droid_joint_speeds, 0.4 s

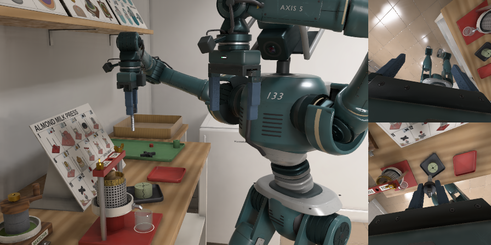R joints 118 56 -89 104 -68 109 -84, 407 -265 295, 0 0 -100, -70 -71 0, 27. L joints 150 39 -118 101 135 -97 53, 376 182 362, 0 0 -100, 0 -100 0, 110. Torso joints 413. Base. Camera 843 736 491, -52 -83 -21, -85 53 0

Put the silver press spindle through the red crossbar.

[0.05, -0.78, -0.24, -0.80, 0.03, -0.19, -0.55, 0.81, 0.00, 0.00, 0.00, 0.00, 0.00, 0.00, 0.00, 0.00, 0.000, 0.000, 0.000, 0.000]
